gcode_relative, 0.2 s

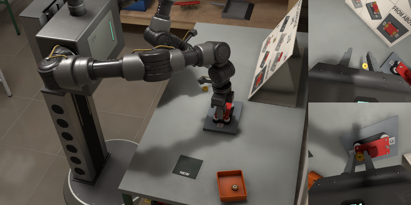R 624 -57 65, 0 0 -100, 6 100 0, 25. L 496 177 117, 55 45 -70, 64 -77 1, 44. Base. Camera 909 -1240 1268, -32 66 -68, 93 34 -10

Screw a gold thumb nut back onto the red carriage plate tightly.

T1 G91 G1 X0.0 Y0.0 Z0.0 A0.0 B0.0 C0.0 S20.6
